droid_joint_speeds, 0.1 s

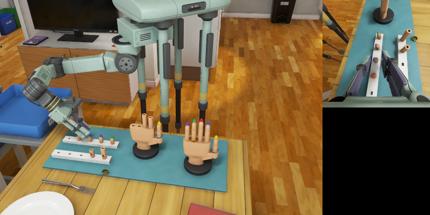R joints 31 85 -78 108 126 -89 112, 536 260 891, -55 34 -76, 53 85 0, 29. Torso joints 606. Base. Camera 683 1257 1622, -37 -74 -55, -88 47 -3

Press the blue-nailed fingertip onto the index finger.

[0.01, -0.10, -0.11, 0.08, -0.12, 0.08, 0.00, 0.76, -0.002, 0.000, 0.000, 0.00]
